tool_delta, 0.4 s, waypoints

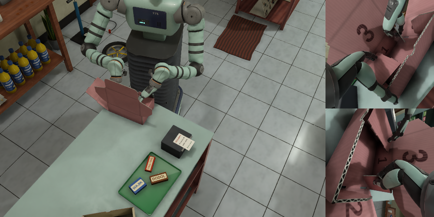R -238 1329 1020, -38 90 -22, 50 0 -87, 0, tips 14 34 104, 17 43 105, 6 44 104. L -76 1311 1008, -8 99 -8, 68 11 72, 81, tips 13 22 96, 18 -100 98, 4 -103 97. Base. Camera 2180, 1 80 59, 100 -2 0

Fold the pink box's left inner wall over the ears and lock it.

R501499505501500500500t508532481i499476485m498490495 L491507508490500497500t499500500i500499500m499503502
